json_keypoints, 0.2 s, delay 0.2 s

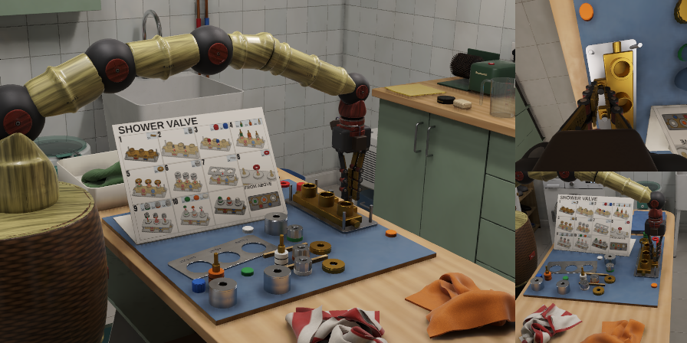R 869 18 80, 1 0 -100, -100 -2 -1, 12. Base. Camera -146 -1507 755, 42 85 -32, 90 -44 1
{"arm": {"points": [868.7, 18.3, 199.5, 885.5, 18.1, 79.6, 853.3, 17.4, 79.4]}, "base": [0.0, 0.0, 0.000]}

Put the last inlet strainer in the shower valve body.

{"arm": {"points": [869.7, 17.9, 191.6, 880.2, 17.6, 71.6, 860.1, 17.1, 71.5]}, "base": [-0.1, 0.0, 0.000]}
